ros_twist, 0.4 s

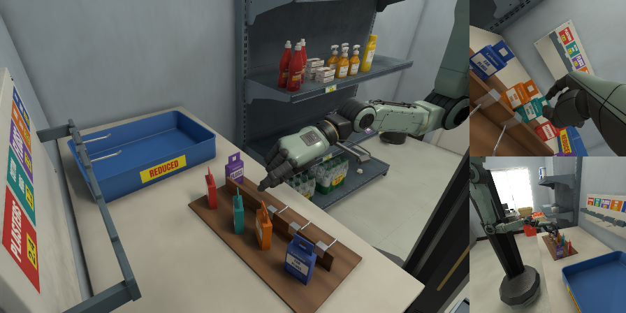R 378 403 136, 49 25 -83, 25 87 41, 0, tips 24 63 142, 27 103 150, 7 42 92, -13 40 81. Camera 178 892 552, 45 -70 -54, -84 -54 -1

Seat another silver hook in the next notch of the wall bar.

twist: {linear: {x: -0.026, y: -0.022, z: -0.119}, angular: {x: 0.01, y: 0.00, z: 0.03}}
gripper: {position: 0.000}
thumb: {thumb_x: 0.000, thumb_y: 0.000, thumb_z: 0.000}
index: {index_x: 0.000, index_y: 0.000, index_z: 0.000}
middle: {middle_x: 0.000, middle_y: 0.000, middle_z: 0.000}
ring: {ring_x: 0.000, ring_y: 0.000, ring_z: 0.000}
